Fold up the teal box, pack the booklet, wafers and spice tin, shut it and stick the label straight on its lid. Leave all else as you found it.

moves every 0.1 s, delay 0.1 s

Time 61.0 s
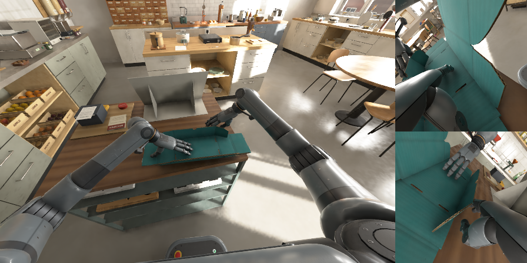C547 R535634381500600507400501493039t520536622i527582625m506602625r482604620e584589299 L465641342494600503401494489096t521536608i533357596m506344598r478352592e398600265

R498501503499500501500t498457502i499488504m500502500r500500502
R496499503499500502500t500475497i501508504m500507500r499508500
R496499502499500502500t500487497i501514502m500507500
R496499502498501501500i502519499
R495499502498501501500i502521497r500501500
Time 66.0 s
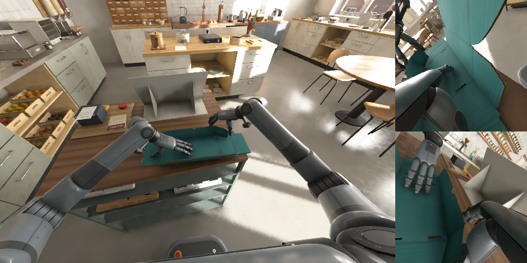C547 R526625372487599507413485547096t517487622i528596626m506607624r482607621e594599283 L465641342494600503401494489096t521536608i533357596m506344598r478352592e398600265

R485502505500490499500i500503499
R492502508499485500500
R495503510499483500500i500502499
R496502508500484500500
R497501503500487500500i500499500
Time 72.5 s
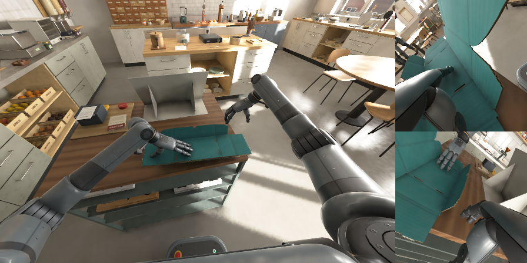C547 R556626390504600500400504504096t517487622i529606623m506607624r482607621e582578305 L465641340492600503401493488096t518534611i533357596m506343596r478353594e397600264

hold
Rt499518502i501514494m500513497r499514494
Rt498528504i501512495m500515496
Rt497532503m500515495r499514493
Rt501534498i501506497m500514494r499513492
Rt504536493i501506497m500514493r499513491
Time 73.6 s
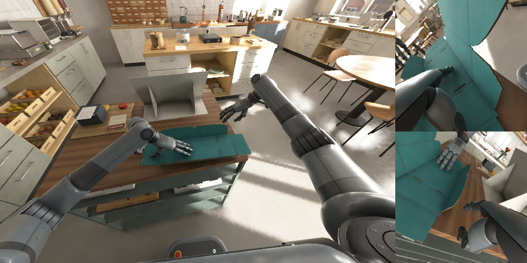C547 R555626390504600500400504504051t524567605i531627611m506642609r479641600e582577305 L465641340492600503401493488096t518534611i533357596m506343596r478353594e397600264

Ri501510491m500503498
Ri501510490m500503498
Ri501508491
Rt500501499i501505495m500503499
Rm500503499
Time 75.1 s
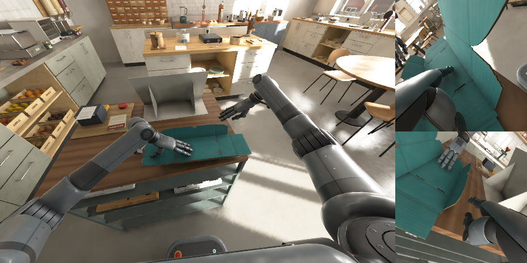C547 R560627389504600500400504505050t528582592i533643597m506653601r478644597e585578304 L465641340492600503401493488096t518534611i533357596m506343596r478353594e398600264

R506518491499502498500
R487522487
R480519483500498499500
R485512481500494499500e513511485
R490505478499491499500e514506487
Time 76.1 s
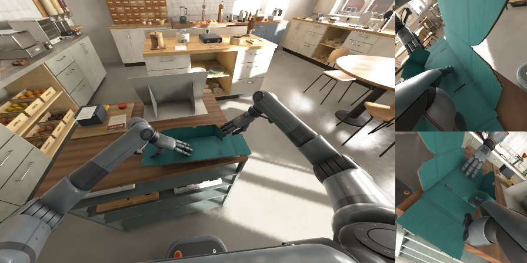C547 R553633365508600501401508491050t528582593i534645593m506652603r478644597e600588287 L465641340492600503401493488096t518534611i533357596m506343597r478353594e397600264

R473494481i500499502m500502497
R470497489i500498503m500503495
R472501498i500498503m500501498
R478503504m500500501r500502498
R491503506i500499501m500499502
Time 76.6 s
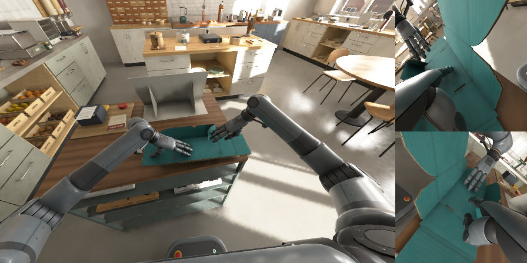C547 R540631359507600500401507490051t528582593i533643596m506654600r478644597e599591286 L465641340492600503401493488096t518534611i533357596m506343597r478353594e398600264

R504502505r500502498
R517500502
R528500501r500499501
R536501504r500500499
R540502508
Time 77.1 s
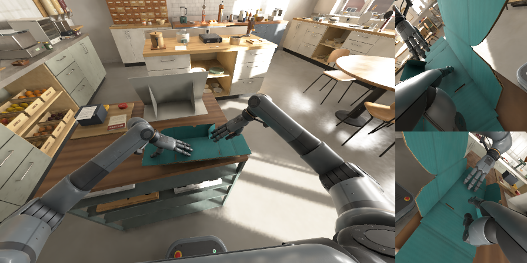C547 R548630359507600500401507490050t528582593i533643597m506653601r478645596e602589284 L465641340492600503401493488096t518534611i533357596m506343597r478353594e398600264

R544503512r500499501
R546504512
R541504503500500500500
R533504490
R522506472
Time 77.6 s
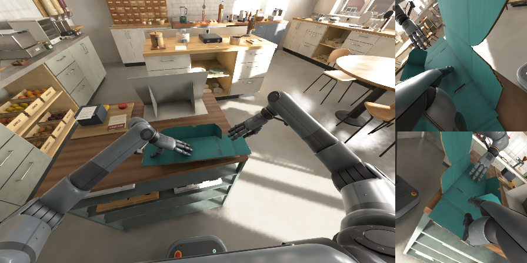C547 R571631361507600500401507490050t528582593i533643597m506653601r478644597e607586280 L465641340492600503401493488096t518534611i533357596m506343597r478353594e397600264

R512507458e527495459
R508507451e527493453
R506506450
R506507450
R505507451
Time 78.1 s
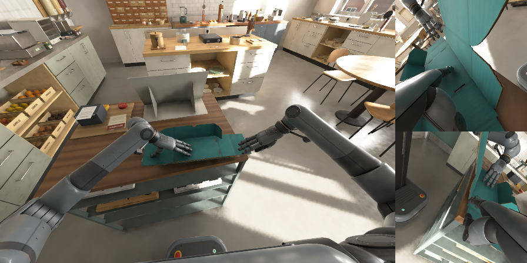C547 R578634337507600501401507490050t528582593i533643597m506653601r478644597e620582255 L465640340492600503401493488096t518534611i533357596m506343597r478353594e397600264

R496506459
R485504470
R474503487499499500500
R468502503499498500500
R471501519499497500500
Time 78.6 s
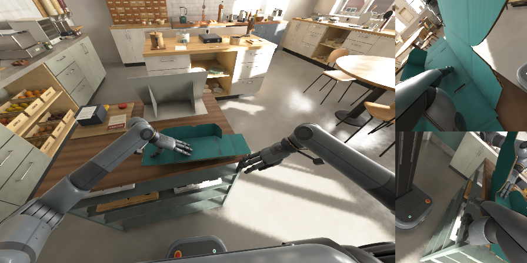C547 R571636321507600501401507489050t528582593i533643597m506653601r478644597e622580246 L465640340492600503401493488096t518534611i533357596m506343597r478353594e397600265

R479499530499497500500
R483497534499500500500
R483494532500503501500
R483490529500503500500
R481486527500502500500r500502498
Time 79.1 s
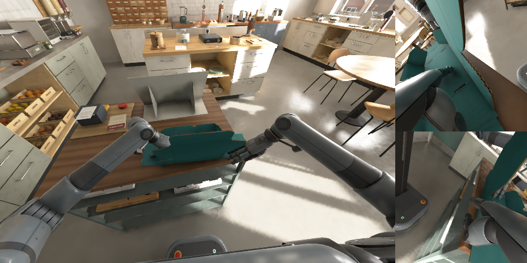C547 R561634334507600500401507489050t528582593i533643597m506653601r478643598e617585263 L465640340492600503401493488096t518534611i533357596m506343597r478353594e397600264

R477485524r500503497
R473486519m500503497
R469491512500501500500m500506494r500499500
R466496505i501505494m500506492r500499501
R472501498i501508491m500501499r500499501
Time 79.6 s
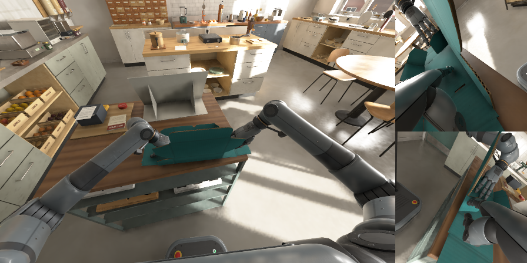C547 R548627343507600500401507490050t528582593i533640599m506655599r478645596e610587274 L465640340492600503401493488096t518534611i533357596m506343597r478353594e397600264

R481505494i501507491m500498502
R495504497m500497504
R508502503i500500499
R521500508i500502498m500499501
R530499510i500503496
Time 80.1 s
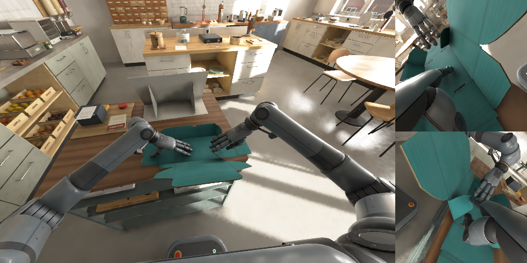C547 R544627342507600500401507490052t528582593i534646592m506653601r478644597e611588273 L465640340492600503401493488096t518534611i533357596m506343597r478353594e398600264

R536500508
R541502506500500500500i500499502
R545504504i500497505
R546505504i500497505
R539504503i500498503
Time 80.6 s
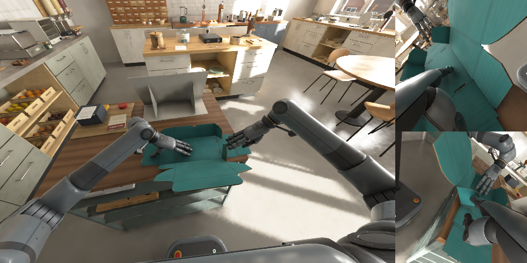C547 R566627344506600501401506490052t528582593i534647591m506653601r478644597e616583267 L465640340492600503401493488096t518534611i533357596m506343597r478353594e397600264

R528503503
R514502503
hold
hold
hold
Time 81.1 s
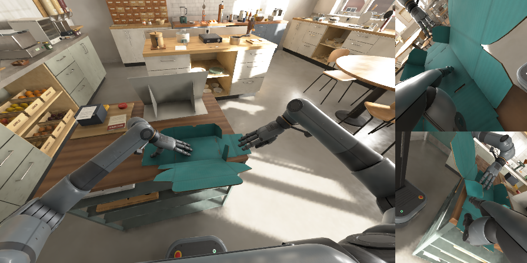C547 R576628345507600500401507490051t528582593i534645594m506653601r478644597e617582266 L465640340492600503401493488096t518534611i533357596m506343597r478353594e397600264

hold
R499504494499500502500
R500508484499501505500
R501513471499501508500
R502516462499502510500
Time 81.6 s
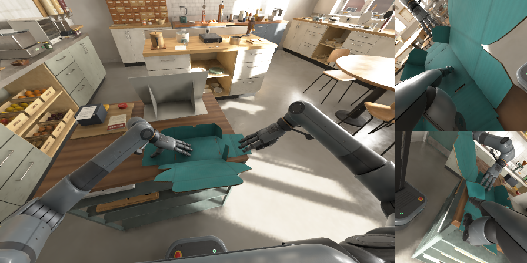C547 R576630339502600500400502491051t528582593i534645594m506653601r478644597e619583258 L465640340492600503401493488096t518534611i533357596m506343597r478353594e397600264

R501518457499502512500e508501453
R499519457499502512500e504502455
R492521462499501511500
R483521468499501510500
R471517478499501508500
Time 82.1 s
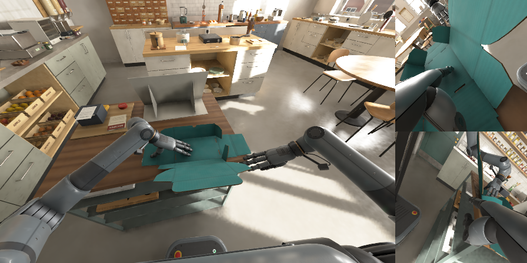C547 R574640317481598500402481494051t528582593i534645594m506653601r478644597e620586236 L465641340492600503401493488096t518534611i533357596m506343597r478353594e397600264

R461512486498501506500
R455508492499501505500
R453505495499501505500
R456504502499500506500
R463504509499499507500e492515514
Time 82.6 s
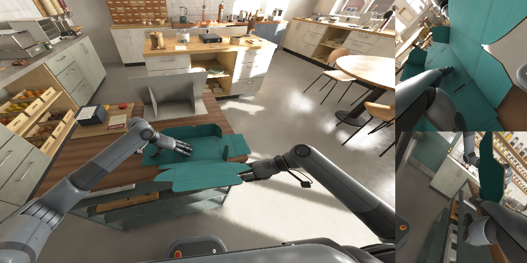C547 R552645310470595498405470496051t528582593i534645594m506653601r478644597e616593234 L465641340492600503401493488096t518534611i533357596m506343597r478353594e398600264

R475500516499498505500
R486494519499497501500
R495486519499498494500
R500480517499500488500
R502478516498500485500
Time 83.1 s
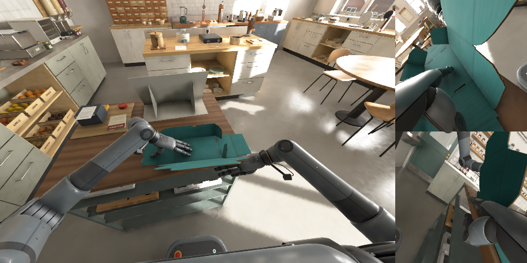C547 R543641317471596496405471493051t528582593i534645594m506653601r478644597e616594245 L465641340492600503401493488096t518534611i533357596m506343597r478353594e397600264

R501480516498500484500
R500485515498500487500
R500490510499501492500
R500500502500500500500
R499509495501500507500r500501499
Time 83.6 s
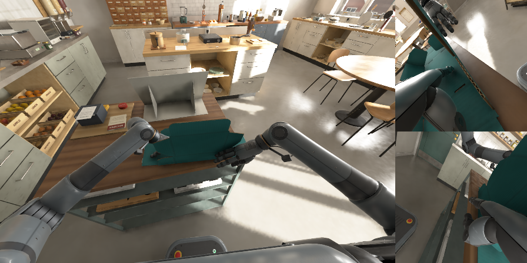C547 R545633322492599494401491494051t528582593i534645594m506653601r478644597e618588254 L465641340492600503401493488096t518534611i533357596m506343597r478353594e398600264

R499516491501500512500
R498518490501500513500
R498517492501500511500r500499501
R498512495500500508500
R498507499500500504500
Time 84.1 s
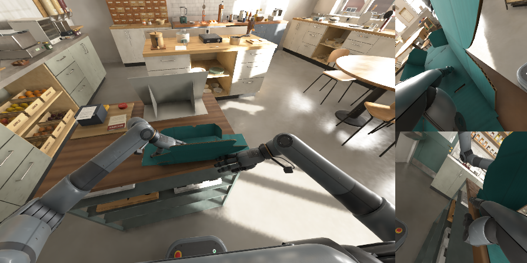C547 R544640317471596496405471494051t528582593i534645594m506653601r478644597e616594244 L465641340492600503401493488096t518534611i533357596m506343597r478353594e397600264

R499503501
hold
hold
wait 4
R499500502
hold
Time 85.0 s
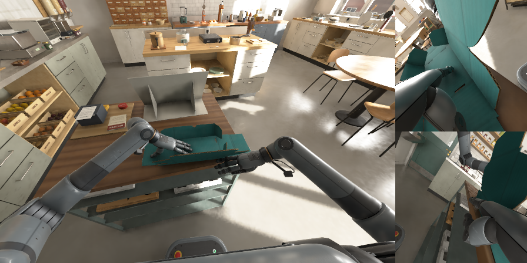C547 R544641317470595496405470494051t528582593i534645594m506653601r478644597e616594244 L465641340492600503401493488096t518534611i533357596m506343597r478353594e397600264

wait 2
L498516497
L498513497
L498506498
L498498498
L499487498t503497503i501496495m500504505r500501501
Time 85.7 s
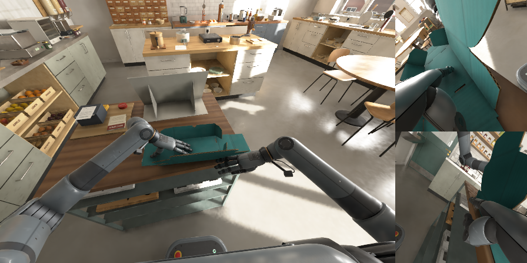C547 R544641316470595496405470494051t528582593i534645594m506653601r478644597e616594243 L465640339493600502401493488096t518532612i533358598m506345599r478353594e397599264

L500478499i501496495m500504504
L501476500m500500499r500501501
L500482500t499506496m500498498r500502502
L500491500i500501501m500497497
hold
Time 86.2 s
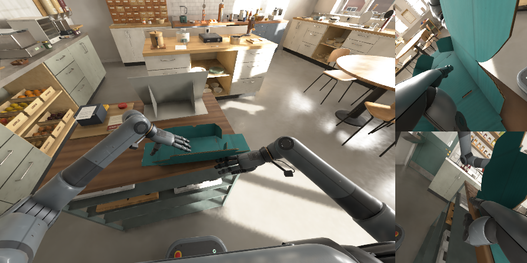C547 R544640316470595496405470494051t528582593i534645594m506653601r478644597e616594243 L465630339494600502401494488096t521530614i534355594m506347602r478356597e396597265

Li500501501
R500500499 Li500502502
R501499498 L500503501501500500500
R502499497 L501502502502500500500
L501496501
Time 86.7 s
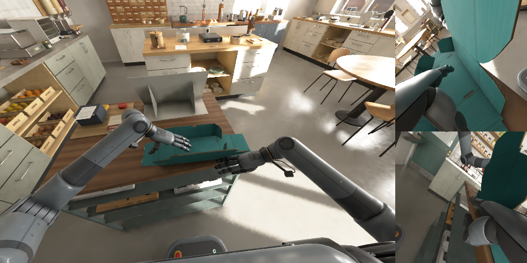C547 R544640316471595496405470494051t528582593i534645594m506653601r478644597e616594242 L465630339494600503401494488096t520531613i533358597m506347601r478356597e396597265

L500491500
L500493500
hold
hold
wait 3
R501500498
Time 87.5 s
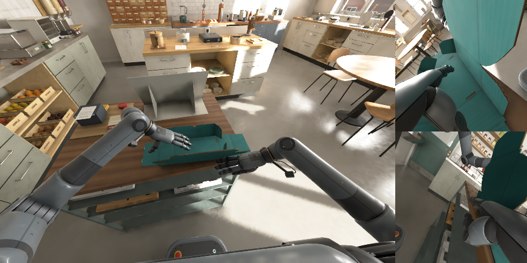C547 R544640315471595496405470494051t528582593i534645594m506653601r478644597e616594242 L465628339494600503401494488096t520531613i533358597m506347601r478356597e396596265

hold
hold
R500499500
hold
Lt498488507i499508509m500512511r501512512
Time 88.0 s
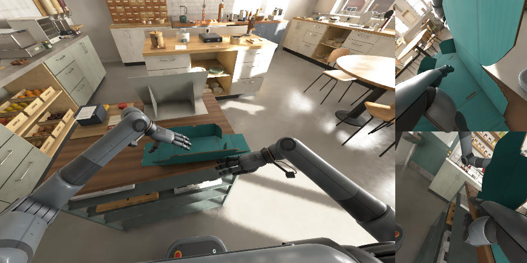C547 R544640315471595496405470494051t528582593i534645594m506653601r478644597e617593241 L465628339494600503401495488096t520530613i533358597m506347602r478356597e396596265

R506500499500501500500 L500497502500497500500t496475511i495548528m500553523r505544524
R515499498500502500500 L502492504500494500500t497473509i494554526m500555520r505547521
R527499497501504501500 L504486508499489501500r503533510
R538498496501505501500 L505482511498485502500t500488501i498520503m500514501r501514501
R544498496501505500500 L505480513498483503500t500493500i499507500m500509500r501511500
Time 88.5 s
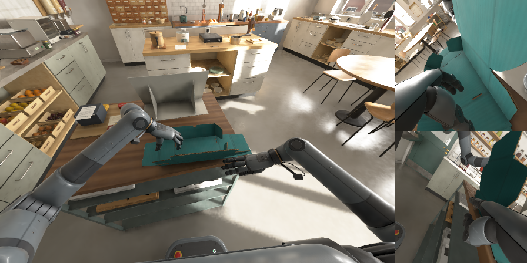C547 R555639314469595499405469498051t528582593i534645594m506653601r478644597e618591235 L466623342493600500404493473077t517502624i527413625m506404624r483405621e397595268

R545498497501505500500 L505480513498483503500i500504500m500512500r501512500
R543500501500506501500 L505480513497482503500m500510500r500505500
R540502506500508502500 L505480513497482503500t500497498m500505500r500504500
R535506514500510502500 L506480513498483503500t500495500m500501500
R531510520501511503500 L506479513498483503500t500494501i500505500m500503500
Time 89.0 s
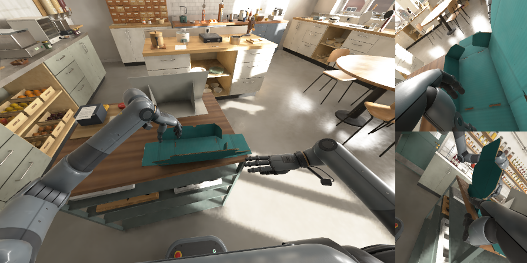C547 R577640316467594504406467511051t528582593i534645594m506653601r478644597e618589229 L469612349488599492418486444062t517495624i527417625m506416625r484416621e401592276

R529511524501511503500e498507511 L505479514498483503500t500499500i500501500m500501500
R528511526501512503500e498506513 L505480514498482503500t500497499i500499500
R526512527501512503500 L505484513498482503500t500499499
R523513526501511503500 L505489513497483502500i500501500m500501500
R516515528501508502500 L505497513497483501500t500499500i500499500m500501500
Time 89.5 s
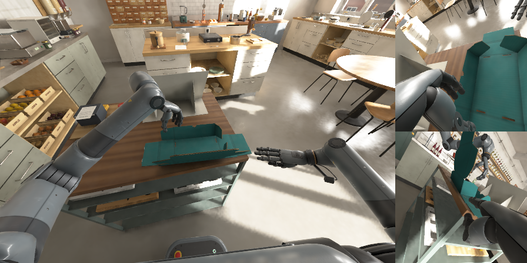C547 R592647332462592514414460531051t528582593i534645594m506653601r478644597e616594236 L472602357488598482444479420057t517491623i527418625m506417625r484416621e407586285

R507518531500504501500 L505504513498482501500m500500499
R500521533500502500500 L505508513498482502500i500499500m500499500
R497522533 L505508513497483501500m500499500
R497518526 L505508512497483501500
R498512518 L505507512497482501500
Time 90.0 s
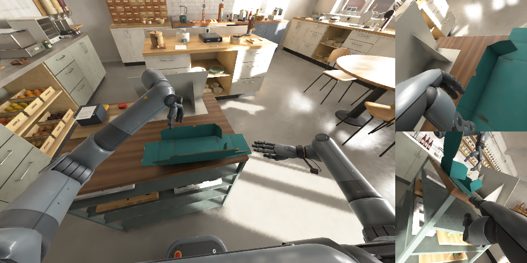C547 R592656347461591514415459533051t528582593i534645594m506653601r478644597e610600253 L475606362493596474470473408057t517490623i527417625m506417624r484416621e414586289

R499506509 L506507511497482501500
L506506512498483501500
R500500500 L505507512498483501500
L505507512497483501500
L504506510498486501500
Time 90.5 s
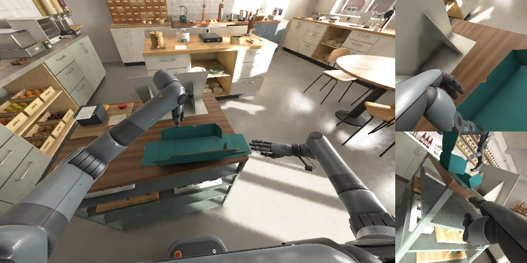C547 R592658349462591515415459533051t528582593i534645594m506653601r478644597e609600256 L478609369501595468502468405057t517490623i527417625m506417624r484416621e423584294

L503505507499489501500
hold
L500500501500498500500
hold
hold
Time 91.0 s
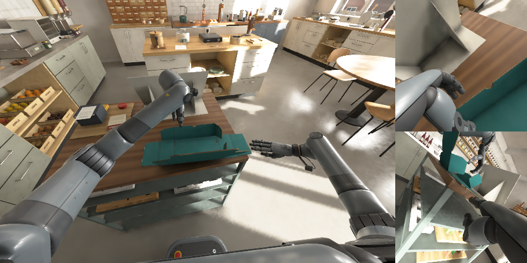C547 R592658349462591515415459533051t528582593i534645594m506653601r478644597e609600256 L479611371504594467512466407057t517490623i527417625m506417624r484416621e425584295

hold
Le492490502
Le483477505
Le480470506
Le482468505
L499499500e485467504
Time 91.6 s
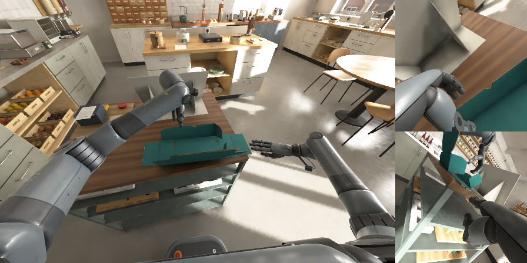C547 R592658349462591515415459533051t528582593i534645594m506653601r478644597e609600256 L479611371503594467512467406057t517490623i527417625m506417624r484416621e418572297

Le488464504
Le491466503
L499499500
hold
hold
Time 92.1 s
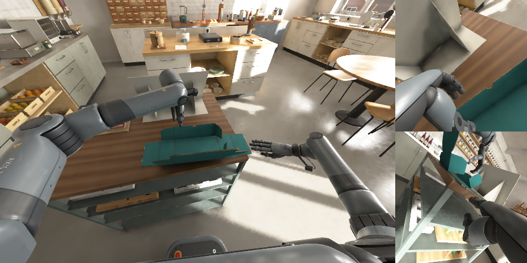C547 R592658349462591515415459533051t528582593i534645594m506653601r478644597e609600256 L479610371504594467511466407057t517490623i527417625m506417624r484416621e414560298

L498506503t499499500i500501500m500501500r500501500
L497513505500499500500t499493500i499507500m500507500r501507500
L498520504499499499500i499508500m500508500r501508500e502505500
L498523503t501491500i500504500m500502500r500505500
L499523500t500499500i500502500m500501500
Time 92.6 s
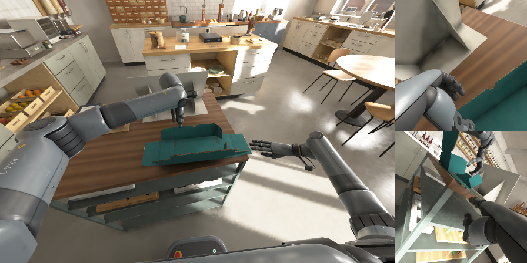C547 R592658349462591515415459533051t528582593i534645594m506653601r478644597e609600256 L478618372505594466512465407043t517483624i526424625m506423624r485424621e415563298

L500522497t500497500i500504500m500505500r500504500
L500517496t500497500m500505500
L500513497t500498500i500502500m500501500
L500507499t501485497i499508498m500503499
Lt500499500i500501500m500501500
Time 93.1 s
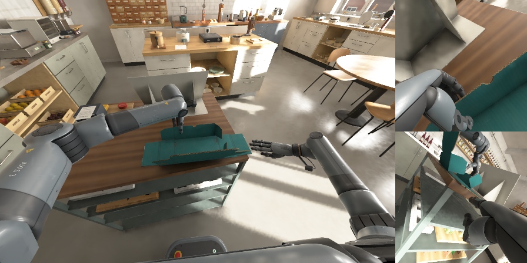C547 R592658349462591515415459533051t528582593i534645594m506653601r478644597e609600256 L478626371505594466512465407036t517480624i526427625m506426624r485427621e415567298

Lt500495500i500503500m500503500
Lt500506501i500497501m500500501
Lt500500501i500502500m500502500r500503500
Lt500497500i500504500m500505500r500505500
hold
